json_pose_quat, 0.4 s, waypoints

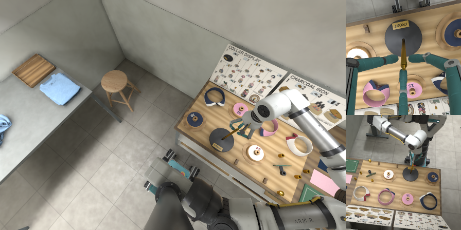R 427 -129 286, 0 0 -100, 65 76 0, 22, tips 0 -17 199, 15 9 200, -15 9 199. Base. Camera 62 25 1037, 29 21 -93, 58 -82 0
{"arm": {"position": [0.427, -0.129, 0.286], "rotation": [0.000, 0.346, 0.938, 0.001], "gripper": 0.022, "thumb": [0.000, -0.017, 0.199], "index": [0.015, 0.009, 0.200], "middle": [-0.015, 0.009, 0.199]}, "base": [0.000, 0.000, 0.000]}

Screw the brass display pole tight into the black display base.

{"arm": {"position": [0.426, -0.129, 0.286], "gripper": 0.014, "thumb": [0.000, -0.013, 0.199], "index": [0.011, 0.006, 0.200], "middle": [-0.011, 0.007, 0.199]}, "base": [0.000, -0.001, 0.000]}
